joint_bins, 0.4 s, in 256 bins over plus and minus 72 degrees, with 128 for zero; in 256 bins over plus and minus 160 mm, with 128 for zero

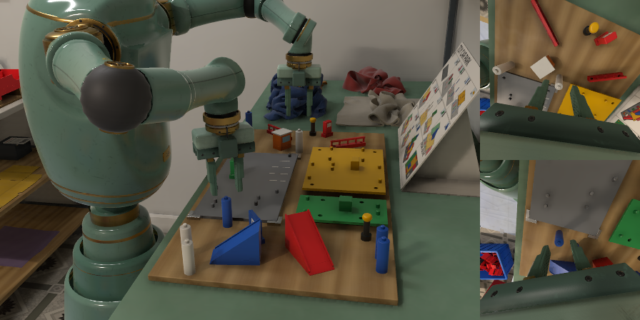R joints 102 61 -104 139 -129 97 -65, 343 -229 900, 1 1 -100, 91 41 1, 40. L joints 107 46 -104 111 121 -95 5, 466 199 921, -1 -1 -100, 100 3 -1, 42. Torso joints 279. Base. Camera 523 -1142 1338, -15 91 -38, 99 15 -4

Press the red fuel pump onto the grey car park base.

128 128 128 128 128 128 128 92 129 134 124 106 130 131 153 98 128 128 128 128
